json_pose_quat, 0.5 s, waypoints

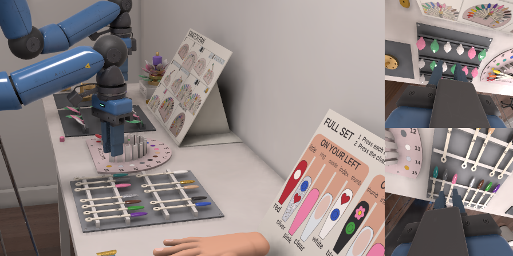R 353 -198 100, 0 1 -100, 44 -90 0, 20. L 472 375 134, 1 -1 -100, 0 -100 1, 31. Base. Camera 148 -1572 594, 26 92 -31, 96 -27 1
{"right": {"position": [0.353, -0.198, 0.100], "rotation": [0.003, -0.974, -0.225, -0.003], "gripper": 0.020}, "left": {"position": [0.472, 0.375, 0.134], "rotation": [0.003, 1.000, 0.000, 0.003], "gripper": 0.031}, "base": [0.000, 0.000, 0.000]}

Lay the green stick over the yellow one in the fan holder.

{"right": {"position": [0.328, -0.324, 0.067], "rotation": [-0.001, -1.000, -0.025, 0.000]}}
